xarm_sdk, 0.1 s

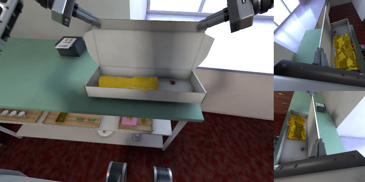R 566 -172 246, 25 79 -56, 90 2 43, 1. L 556 204 247, 28 -78 -55, -90 -2 -43, 1. Base. Camera 115 8 404, 63 7 -77, 10 -99 0
right.set_servo_cartesian([566.0, -172.0, 245.9, 142.2, -45.3, 120.2])
right.set_gripper_position(9)
left.set_servo_cartesian([555.6, 203.7, 247.3, -142.2, -45.4, -117.5])
left.set_gripper_position(9)
base.move(0.0, 0.0, 0.0)

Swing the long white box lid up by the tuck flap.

right.set_servo_cartesian([562.0, -172.3, 237.4, 132.0, -40.3, 127.1])
right.set_gripper_position(0)
left.set_servo_cartesian([552.0, 204.4, 238.7, -132.2, -40.5, -124.3])
left.set_gripper_position(0)
base.move(-0.1, 0.0, 0.0)
